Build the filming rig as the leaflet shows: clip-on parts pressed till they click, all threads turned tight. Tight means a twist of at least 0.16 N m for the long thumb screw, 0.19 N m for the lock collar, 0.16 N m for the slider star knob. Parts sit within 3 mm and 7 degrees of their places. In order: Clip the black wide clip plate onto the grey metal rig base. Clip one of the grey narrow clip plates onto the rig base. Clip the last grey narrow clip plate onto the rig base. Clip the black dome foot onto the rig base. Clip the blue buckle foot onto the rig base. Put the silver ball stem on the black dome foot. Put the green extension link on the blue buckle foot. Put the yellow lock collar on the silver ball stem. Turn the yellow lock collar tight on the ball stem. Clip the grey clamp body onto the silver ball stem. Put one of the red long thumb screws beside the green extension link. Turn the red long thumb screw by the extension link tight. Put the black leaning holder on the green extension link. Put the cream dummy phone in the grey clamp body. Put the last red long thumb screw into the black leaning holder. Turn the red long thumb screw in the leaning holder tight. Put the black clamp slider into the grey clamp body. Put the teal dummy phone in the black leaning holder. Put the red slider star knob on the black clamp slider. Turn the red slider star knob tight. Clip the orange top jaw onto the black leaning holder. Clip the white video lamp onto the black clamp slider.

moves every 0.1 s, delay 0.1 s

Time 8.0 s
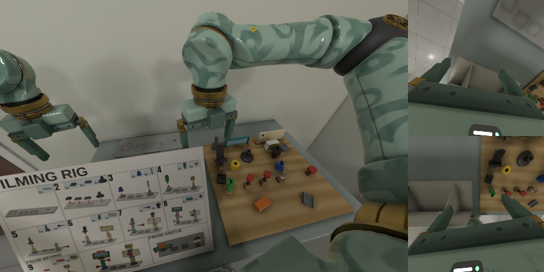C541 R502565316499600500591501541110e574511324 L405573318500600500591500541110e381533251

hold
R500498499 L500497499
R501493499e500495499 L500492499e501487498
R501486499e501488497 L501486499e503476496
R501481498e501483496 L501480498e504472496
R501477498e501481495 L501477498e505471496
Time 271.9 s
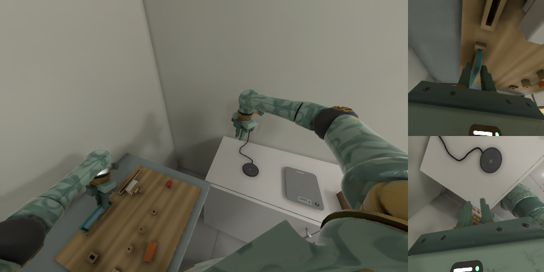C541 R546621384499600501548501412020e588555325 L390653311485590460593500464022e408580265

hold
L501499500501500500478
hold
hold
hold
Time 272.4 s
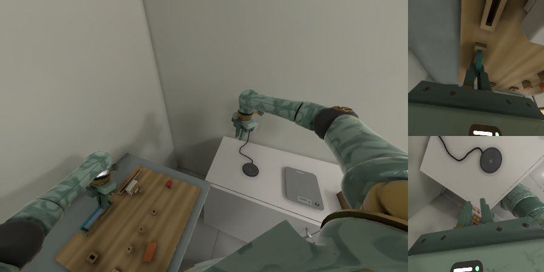C541 R546621384499600501548501412020e588555325 L390654311485591461593500464008e407581264

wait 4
L500499499
hold
hold
hold
L500488499
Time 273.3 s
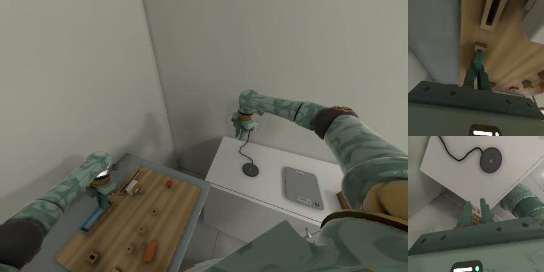C541 R546621384499600501548501412020e588555325 L390654311485591461593500464008e407581264

L499477495
L494477483
L487482468
L482485456
L479486449
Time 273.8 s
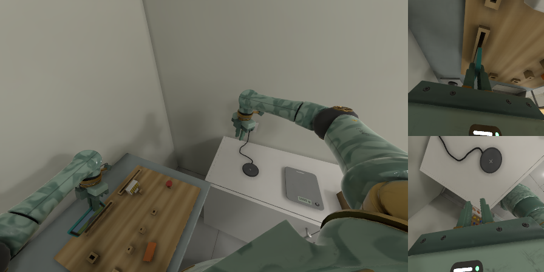C541 R546621384499600501548501412020e588555325 L387645304485591462593501464008e395582253

L478486446
L477486446498500500500
L477486446
L478487445
L479487445499498498500
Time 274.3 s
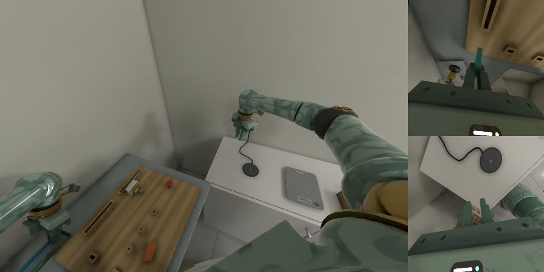C541 R546621384499600501548501412020e588555325 L375637275484591461593501463008e376577225

L479487445499497497500
L479487445499495495500
L480487446499493493500
L480487446499492492500
L481487445499493492500
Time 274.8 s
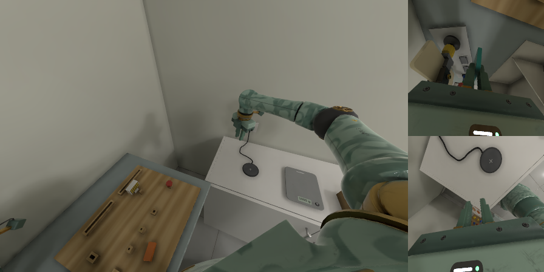C541 R546621384499600501548501412020e588555325 L363631246493591460595494470008e369562197

L481486446498493493500
L481486446498493493500
L481486447498493493500
L480485447498492493500
L479486447498492493500
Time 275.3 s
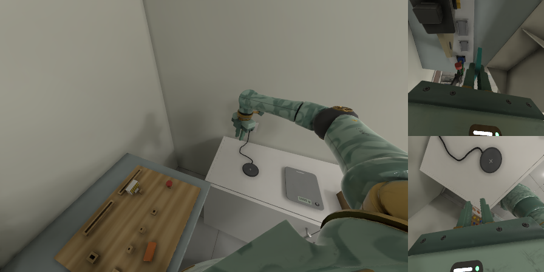C541 R546621384499600501548501412020e588555325 L352623216512590458597480484008e370540180

L477487451498493493500
L472489465498494494500
L469493480498495495500
L478503494498497497500
L489511502
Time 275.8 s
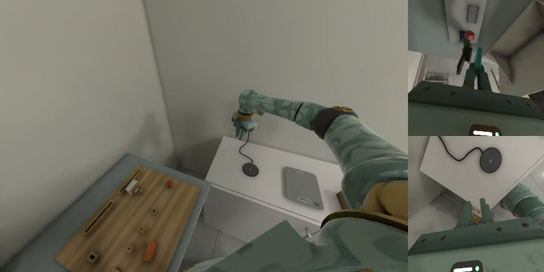C541 R546621384499600501548501412020e588555325 L338617194529587459594467497008e371534177

L496508503
hold
L501500500500500500500
hold
hold
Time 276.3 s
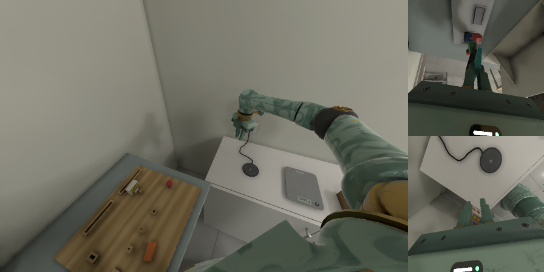C541 R546621384499600501548501412020e588555325 L335620195530586459594467499008e370539179

hold
hold
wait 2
L500499501499500499500
L499500501
L498500502498500498500
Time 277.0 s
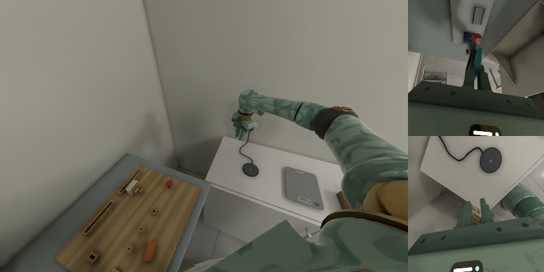C541 R546621384499600501548501412020e588555325 L335620195531585458594466499008e370540180

L498500502
L498501503498500498500
L498500502498500498500
L499501501
L499502500499500499500
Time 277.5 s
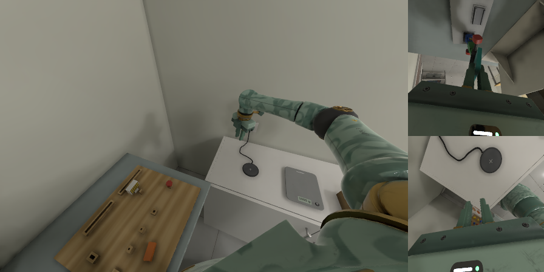C541 R546621384499600501548501412020e588555325 L334621196534583455593462500008e369545182

L499504500
L497505501
L497505501
L498506500
L499507500
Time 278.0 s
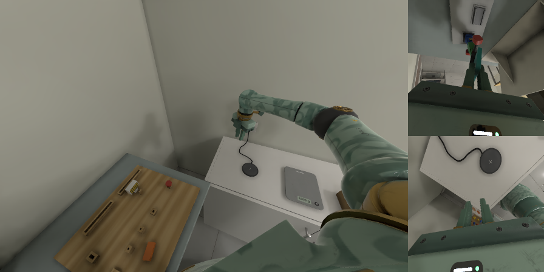C541 R546621384498600501548502412020e587555325 L333622197534583455592462500008e368548184

L500506500
L500505500
L501505500
L502503500
L501500500
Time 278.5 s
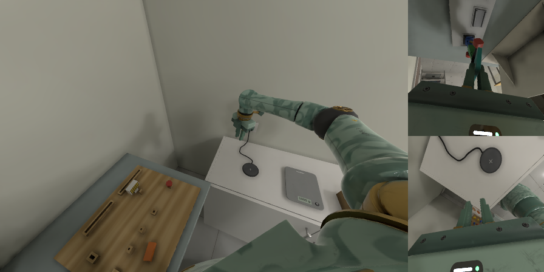C541 R546621384499600501548501412020e588555325 L335625196534582455592461500008e369548184

hold
hold
hold
L500498500
L499497500
L499498499
